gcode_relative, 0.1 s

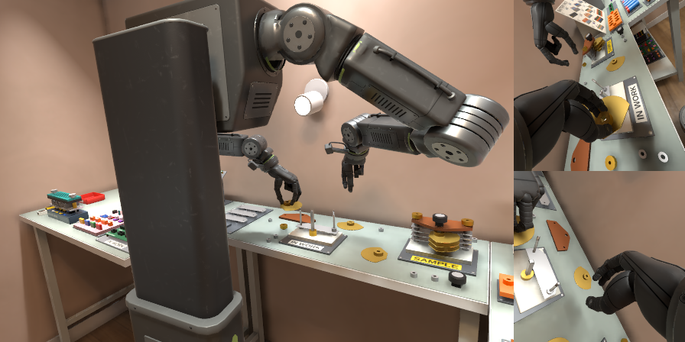R 408 -203 172, 0 0 -100, 93 36 0, 26, tips 12 20 104, 20 59 106, 5 59 105, -8 34 53, -18 33 48. L 358 -24 128, 0 1 -100, -28 96 1, 18, tips 12 -22 104, 20 -52 106, 5 -53 105, -8 -35 48, -18 -35 43. Base. Camera -497 -403 425, 85 48 -20, 47 -88 -8

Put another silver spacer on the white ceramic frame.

T1 G91 G1 X7.6 Y-22.9 Z-7.0 A0.0 B0.0 C-6.4 S26.6
T1 M100 (little) -0.4 0.0 1.8
T2 G91 G1 X3.1 Y-15.4 Z-1.1 A0.0 B0.0 C-4.2 S3.1
